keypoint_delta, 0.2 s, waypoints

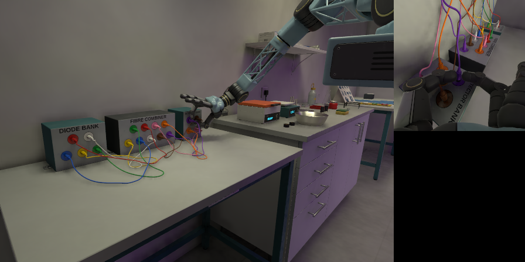R -17 224 1138, -83 48 -29, -37 -86 -36, 9, tips 0 -17 158, 30 125 156, 0 15 159, -30 125 156. Camera 330, 0 24 97, 100 -2 0

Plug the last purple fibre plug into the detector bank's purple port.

R501500498500503504497494501t500498500i500500500m500502501r500500500
